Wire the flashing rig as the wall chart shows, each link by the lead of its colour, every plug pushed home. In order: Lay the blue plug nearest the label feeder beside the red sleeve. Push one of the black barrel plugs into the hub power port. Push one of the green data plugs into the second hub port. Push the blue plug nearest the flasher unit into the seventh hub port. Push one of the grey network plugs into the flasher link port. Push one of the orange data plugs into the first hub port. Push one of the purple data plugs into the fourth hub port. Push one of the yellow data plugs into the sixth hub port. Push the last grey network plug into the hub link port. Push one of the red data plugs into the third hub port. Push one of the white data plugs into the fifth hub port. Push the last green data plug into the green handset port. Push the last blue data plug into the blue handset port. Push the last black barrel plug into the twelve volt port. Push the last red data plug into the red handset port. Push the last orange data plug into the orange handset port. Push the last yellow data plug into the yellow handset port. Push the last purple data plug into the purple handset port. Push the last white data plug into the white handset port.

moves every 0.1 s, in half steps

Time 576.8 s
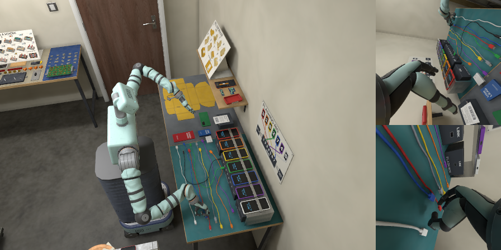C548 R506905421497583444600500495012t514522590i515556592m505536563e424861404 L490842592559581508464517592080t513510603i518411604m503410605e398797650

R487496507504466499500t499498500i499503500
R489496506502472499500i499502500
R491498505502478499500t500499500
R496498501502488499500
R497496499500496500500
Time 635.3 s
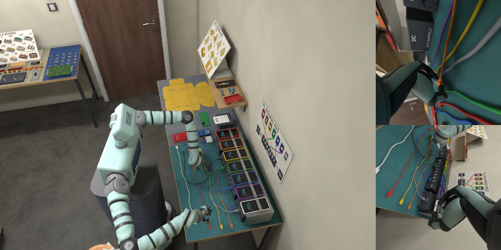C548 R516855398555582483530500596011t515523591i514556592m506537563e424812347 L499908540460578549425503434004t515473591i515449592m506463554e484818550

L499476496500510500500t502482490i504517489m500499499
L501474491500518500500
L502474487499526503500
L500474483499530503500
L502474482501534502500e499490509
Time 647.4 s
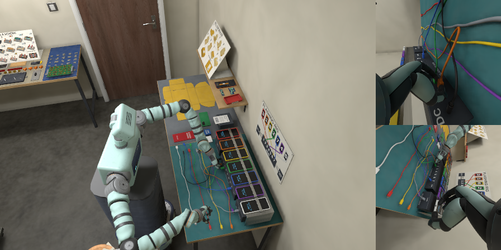C548 R516855398555582483530500596011t515523591i514556592m506537563e424813347 L540901512563577514483496599005t515474591i515450592m506462553e479810566

Le502502495
hold
hold
hold
hold
L494492500
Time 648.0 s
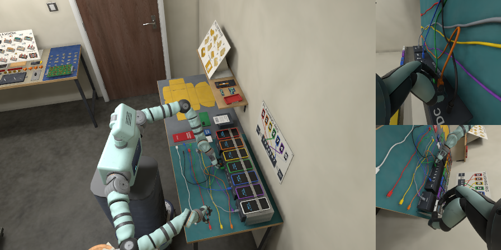C548 R516855398555582483530500596011t515523591i514556592m506537563e424812347 L540901512563577514483496598005t515473591i515449592m506462553e479810566

L491486499
L487476500
L483470500500498500500
L479472507500492500500
L479476518500484500500
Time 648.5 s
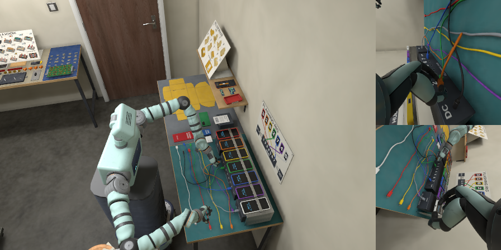C548 R516854398555582483530500596011t515523591i514556592m506537563e424812347 L536895513562577517478496598005t515473591i515449592m506462553e479803567

L478486529498476501500
L479492537497470499500
L479494543497466499500
L478498544497466499500
L479498543497466499500e486512526
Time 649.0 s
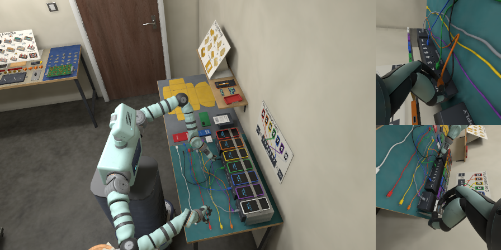C548 R516855398555582483530500596011t515523591i514556592m506537563e424812347 L530894525555577532450499587005t515473591i515449592m506462553e476800572

L481498543498466501500
L485508546498466501500
L489518546497464499500
L497526546499466498500
L503536544500468500500
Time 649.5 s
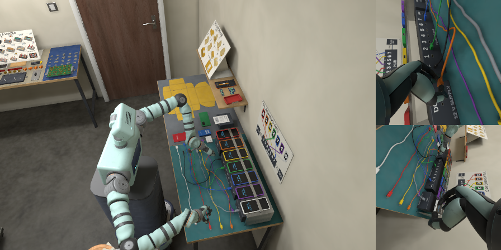C548 R516854398555582483530500596011t515523591i514556592m506537563e424812347 L527899538542578547425500566005t515473591i515449592m506462553e474806576

L503540537500474500500e509530488
L502536529500480500500
L502530518500488500500
L501526508
L499518504
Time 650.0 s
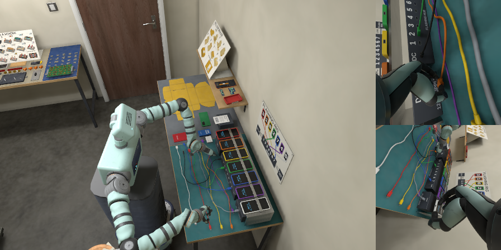C548 R516854398555582483530500596011t515523591i514556592m506537563e424812347 L528909543535578552417500556005t515473591i515449592m506462553e475814574

L499510503
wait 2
L498498501
hold
Lt501486493i503513493
Lt500495498i501505498
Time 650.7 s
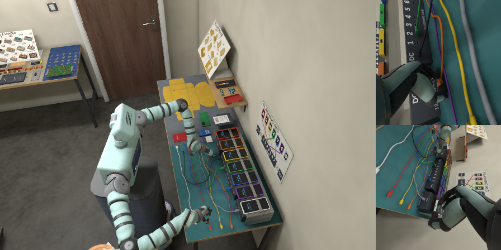C548 R516854398555582483530500596011t515523591i514556592m506537563e424812347 L528910544535578552417500556005t515473591i515449592m506462553e475815574

Lt500501500i500499500
Lt500502500
Lt500503500i500498500
Lt500503500i500498499
Lt500506500i499493499m500500501
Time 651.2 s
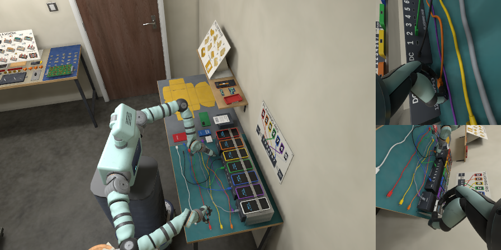C548 R516855398555582483530500596011t515523591i514556592m506537563e424812347 L528910544535578552417500556009t515477591i515447592m506462553e475815574

Lt499505501i499494500m500501505
Lt499503500m500500505
Lm500500505
L498496501m500500505
L498488501
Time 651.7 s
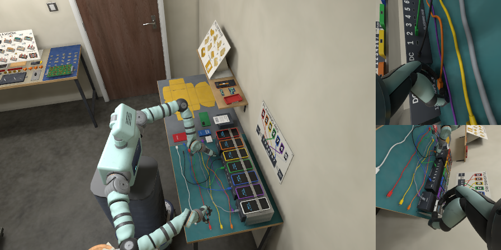C548 R516855398555582483530500596011t515523591i514556592m506537563e424812347 L528910544535578552417500556015t514480591i514441592m506463561e475815574

L497476499
L489458498
L478446497e491460516
L471448497e490464514
L471456496e491470512
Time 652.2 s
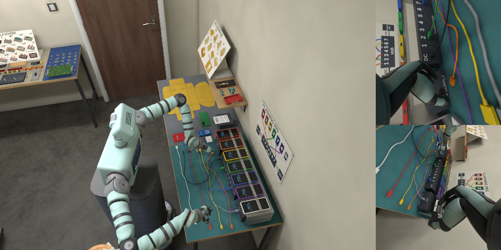C548 R516854398555582483530500596011t515523591i514556592m506537563e424812347 L524898543535578552417500556015t514480591i514441592m506463562e473807578

L482474498
hold
L498498501
hold
hold
L498496501t500502503i499497504
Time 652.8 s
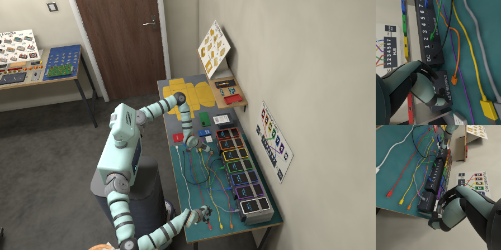C548 R516855398555582483530500596011t515523591i514556592m506537563e424812347 L522896542535578552417500556015t514480591i514441592m506463562e472805579

Lt500509510i498487511
Lt502520513i499477512
Lt501524509i500477507
Lt500520503i501483501
Lt498511500
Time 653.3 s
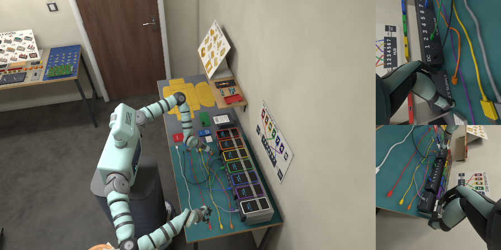C548 R516855398555582483530500596011t515523591i514556592m506537563e424812347 L522896542535578552417500556054t515505604i513414604m506463562e472805579

hold
Lt498503499
Lt499500500i500502501
L498498501
L500500500t500496501i500503501
L502500499497498499500t500494502
L502500499496498499500t500487503i500509503m500500499
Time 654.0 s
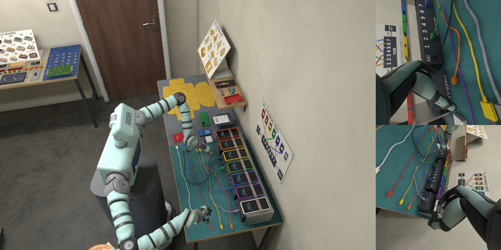C548 R516854398555582483530500596011t515523591i514556592m506537563e424812347 L523897542535578552417501555056t513507604i513414605m506463562e472805579

L502502499t500497501i500505501m500500501
L502502499498498501500t500491501i500511502m500500499
L502502499496498499500t500504498i500499499m500500501
L502502499496498499500t500501499i500501499
L502502499t500502499
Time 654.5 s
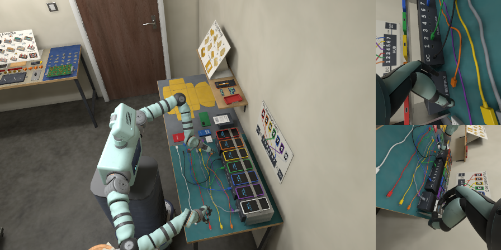C548 R516854398555582483530500596011t515523591i514556592m506537563e424812347 L524898542534580550416502554046t513501605i513421606m506463562e472806579

L502502499498498501500t500495499i500503499
L502502499496498499500t500497500i500504500
L502500499496498499500t500496500i500505500
L503500501t500496500i500506500
L503502501497498499500t500494500i500505500
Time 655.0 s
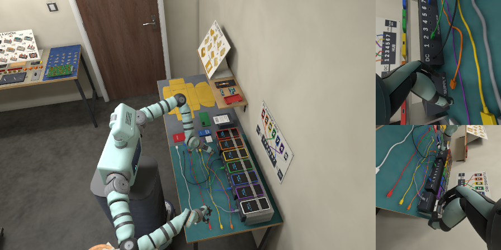C548 R516854398555582483530500596011t515523591i514556592m506537563e424812347 L525899542533581548415504552038t513496605i513427605m506463562e472807578

L502502499496498499500t500491500i500505500
L501500497496498501500t500491500i500505500
L502502499496498501500t500492500i500505500
L504502499496498499500t500497500i500505500
L502502499t500498500i500505500
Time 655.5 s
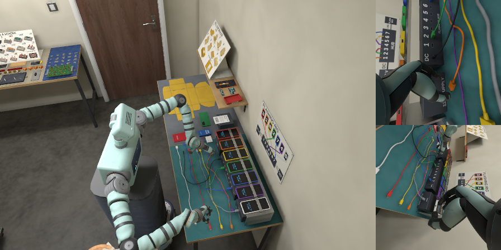C548 R516854398555582483530500596011t515523591i514556592m506537563e424812347 L526901541532583546414505550024t513485605i513435605m506463562e472809578

L502502499497498499500t500496500i500505500
Li500505500
L500498500t500495500i500504500
L500498500498500501500t500493499i500507499m500500499
Lt501484496i502515496m500500497
